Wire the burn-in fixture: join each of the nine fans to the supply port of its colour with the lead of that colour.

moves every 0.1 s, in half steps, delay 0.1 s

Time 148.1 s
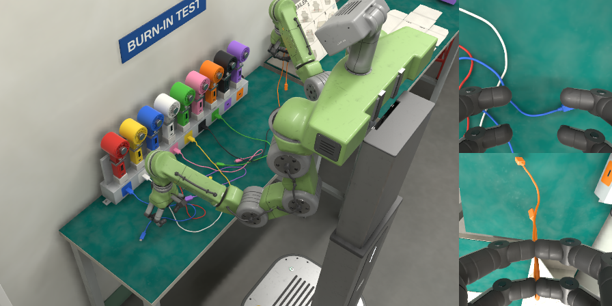C547 R565816675515596525412501548000t518495632i518505632m482506631r482494631e590794601 L461860511500600500439500421038t518527631i518473631m482473630r482527630e532822492

R499506549508516498500
R500504522504506499500
hold
hold
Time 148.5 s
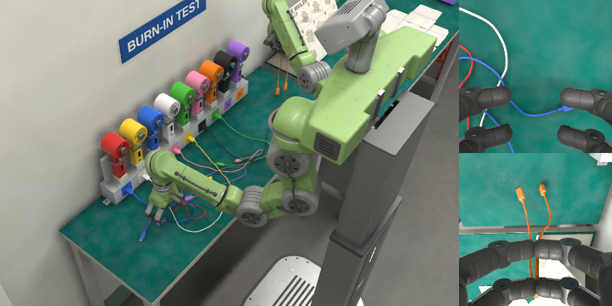C547 R565818688521594526421501561000t518495632i518505632m482506631r482494631e586791610 L461860511500600500439500421038t518527631i518473631m482473630r482527630e532822492

hold
hold
hold
hold
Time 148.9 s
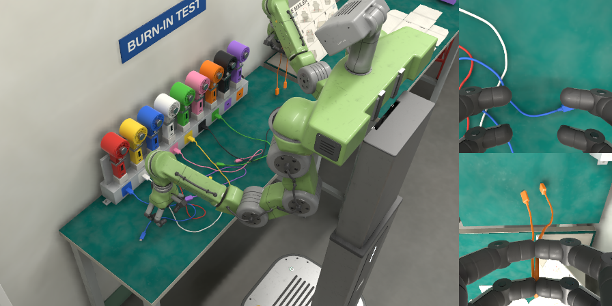C547 R565818687521594527421500561000t518495632i518505632m482506631r482494631e586792610 L461860511500600500439500421038t518527631i518473631m482473630r482527630e532822492

hold
hold
hold
hold
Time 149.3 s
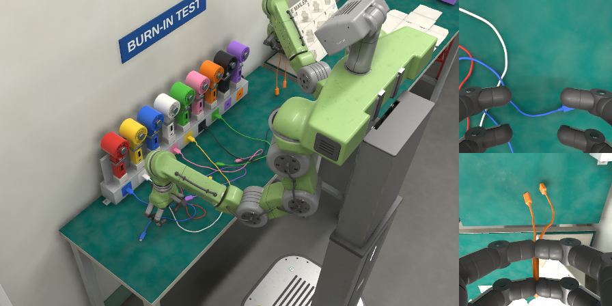C547 R565818687521594527421500561000t518495632i518505632m482506631r482494631e586792610 L461860511500600500439500421038t518527631i518473631m482473630r482527630e532822492

hold
hold
hold
hold
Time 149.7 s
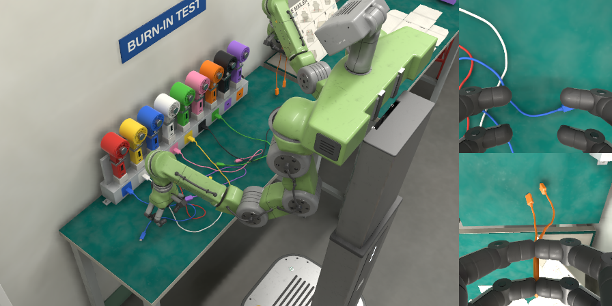C547 R565818687521594527421500561000t518495632i518505632m482506631r482494631e586792610 L461860511500600500439500421038t518527631i518473631m482473630r482527630e532822492

hold
hold
hold
R502500498
